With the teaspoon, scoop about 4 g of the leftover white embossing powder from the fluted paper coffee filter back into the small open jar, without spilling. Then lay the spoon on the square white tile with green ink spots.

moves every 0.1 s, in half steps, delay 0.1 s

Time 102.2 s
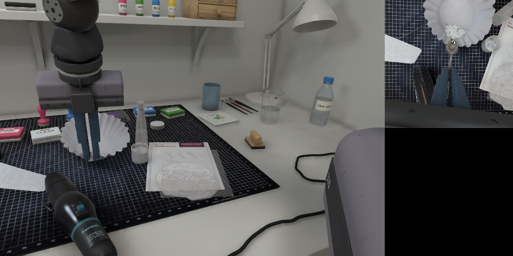C524 R451572370494598520595500530006e503454321

R498518501471500491500
R496508508471500491500
R494502513479500494500
R493502517489500499500
R493502517
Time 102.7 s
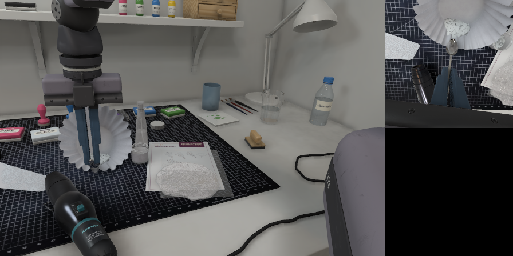C524 R450575372500600499595500531006e501465330

R494500519500500500500
R494500519
R494502519
R494500519
R494500519
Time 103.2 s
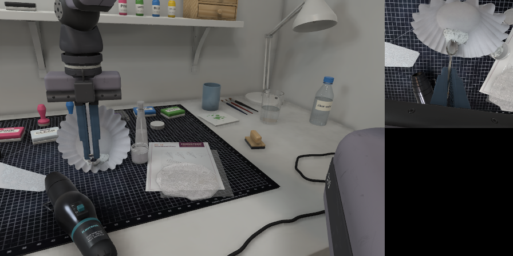C524 R448575377500600499595500531006e500470332

R493502517
R494504515504500501500
R498508507511500502500
R501510497516500505500
R502512495519500506500
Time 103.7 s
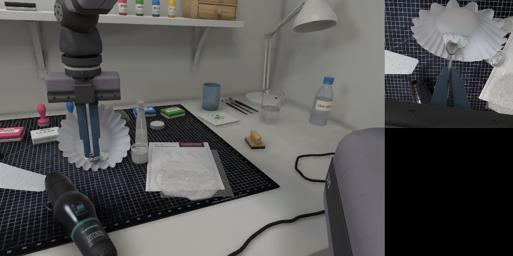C524 R447576380498600507595500531006e500469331

R502512495519500506500
R502512495518500504500
R502512495518500504500
R502512495519500506500
R503512497521500506500
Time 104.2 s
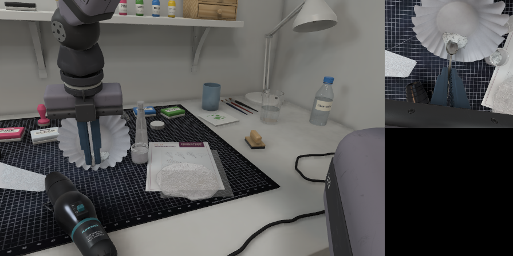C524 R448580378492597525595500531006e500461326

R501512497523500507500
R501514497523500507500
R500510500522500507500
R499508503522500507500
R499508503521502506500
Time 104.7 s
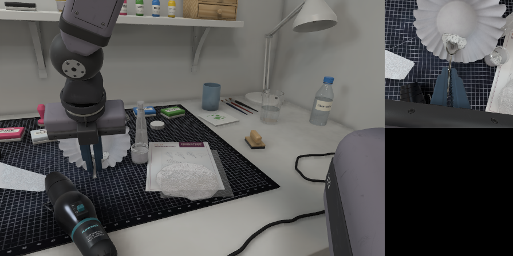C524 R448583378486589544595500531006e498460321

R501504504523502507500
R502496506526500508500
R498490501524500509500
R499488496516500505500
R500490494510500503500
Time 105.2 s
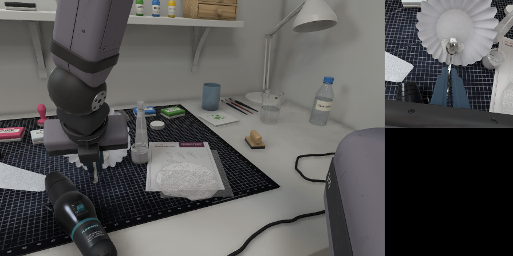C524 R448582378481577561595500531006e495460317

hold
hold
hold
hold
R500498500
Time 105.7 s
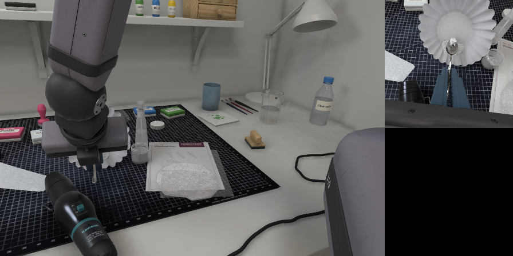C524 R448581377480576562595500531006e495460316

hold
hold
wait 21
R502492499495504498500
R505482496489508498500
R506474494482510498500
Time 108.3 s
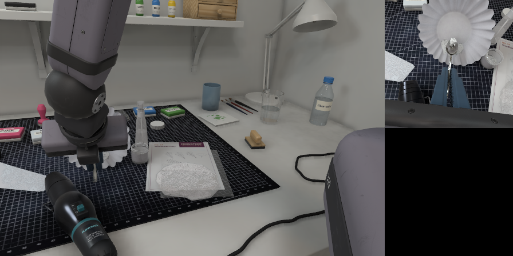C524 R448580377482578560596500529006e496458316

R509470490480514496500
R513468487479518494500
R522466484478524497500
R532468483477532500500
R537476490477540501500
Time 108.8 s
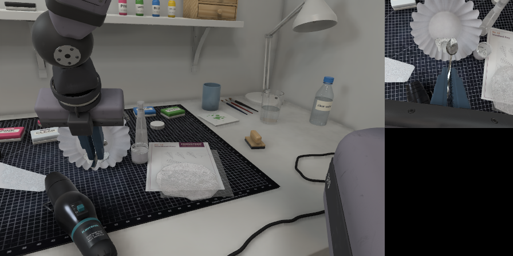C524 R452571374494588546599502511006e502451316

R532486502480544505500
R526492514482546510500
R521492524482546515500
R520492527477540520500
R515490526471534527500
